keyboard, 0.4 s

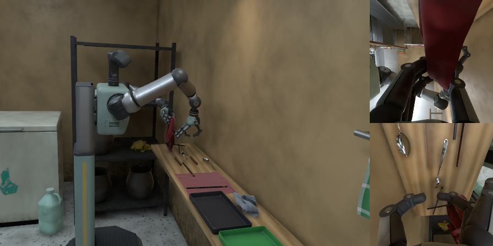R 75 548 1962, -4 99 10, -95 0 -31, 19, tips 0 -19 129, 23 102 130, 0 18 130, -23 101 131. L -69 472 2075, 29 30 -91, 96 -4 29, 0, tips 0 4 144, 23 3 145, 0 -11 150, -23 1 145. Base. Camera 691, 1 23 97, 100 -6 0

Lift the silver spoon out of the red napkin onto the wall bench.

R> d4 k1 L> a5 r10 s12
